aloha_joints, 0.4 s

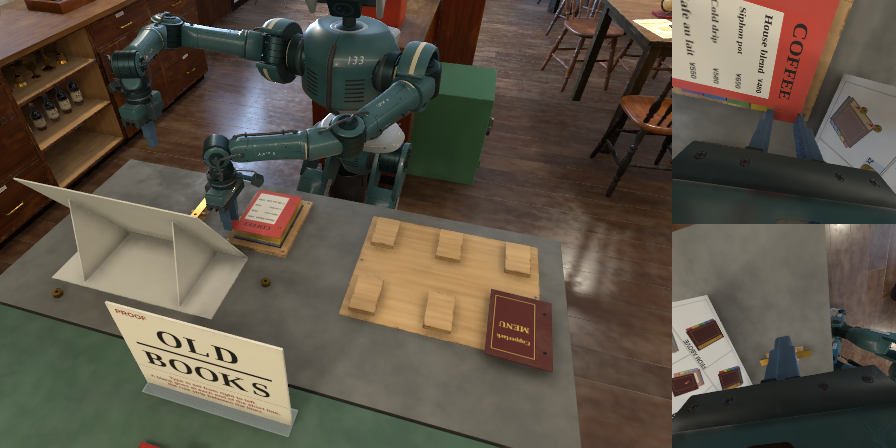R joints 114 63 -106 93 -79 95 -70, 467 -370 173, -1 0 -100, -99 -14 1, 0. L joints 82 -14 -82 43 77 -91 -25, 530 -100 45, 0 0 -100, 99 16 0, 29. Torso joints 342. Base. Camera 1203 509 820, -67 -31 -67, -42 91 1
[1.429, -0.238, -1.436, 0.747, 1.348, -1.583, -0.437, 0.26, 1.992, 1.098, -1.857, 1.617, -1.374, 1.661, -1.216, 0.00, 0.342, 0.000, 0.000, 0.000]

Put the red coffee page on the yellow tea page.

[1.415, -0.242, -1.441, 0.738, 1.340, -1.572, -0.442, 0.00, 1.992, 1.098, -1.857, 1.617, -1.374, 1.661, -1.216, 0.00, 0.342, 0.000, 0.000, 0.000]
